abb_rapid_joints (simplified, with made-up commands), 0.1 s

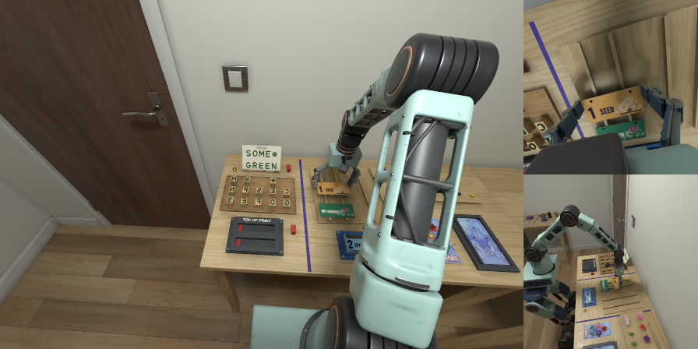R joints 13 44 5 95 -5 42 -10, 552 -92 35, 0 0 -100, 5 -100 0, 119. Torso joints 346. Base. Camera -1 141 681, 67 5 -74, 7 -100 0
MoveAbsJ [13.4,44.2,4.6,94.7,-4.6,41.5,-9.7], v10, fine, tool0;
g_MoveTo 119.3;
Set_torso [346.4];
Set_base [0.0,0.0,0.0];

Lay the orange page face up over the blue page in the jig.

MoveAbsJ [15.5,39.5,4.8,100.6,-4.4,40.4,-11.3], v300, fine, tool0;
g_MoveTo 113.4;
Set_base [-0.3,-0.1,0.0];
